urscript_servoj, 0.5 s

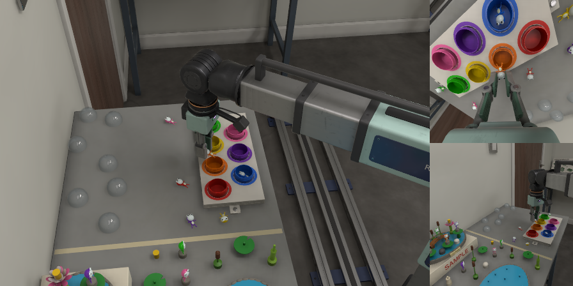R joints 78 88 95 98 0 -88 -7, 183 -638 63, 0 0 -100, 95 32 0, 15. Torso joints 624. Base. Camera 720 -101 861, -51 -48 -72, -68 73 0
servoj([1.3646, 1.5331, 0.095, 0.098, -0.0010, -1.5329, -0.1241])
rq_move(215)
set_torso([0.624])
set_base([0.000, 0.000, 0.0000])

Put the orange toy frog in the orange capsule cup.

servoj([1.3652, 1.5066, 0.088, 0.091, -0.0010, -1.5069, -0.1247])
rq_move(230)
